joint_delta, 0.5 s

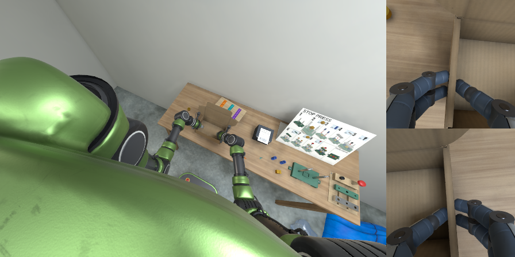R joints -25 0 83 35 -51 90, 517 10 86, 42 0 -91, 1 -100 1, 4, tips 0 -10 145, 12 12 146, -12 11 146. L joints 12 -5 89 46 -74 61, 513 220 86, 42 0 -91, 1 -100 0, 4, tips 0 12 144, 12 -9 146, -12 -9 146. Torso joints 796. Base. Camera 88 30 981, 38 21 -90, 48 -88 0

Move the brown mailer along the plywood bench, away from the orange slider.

R368579403427587638496t500515492i500488495m500488495 L665550448502380380496t500486493i500512495m500512495 B500500500
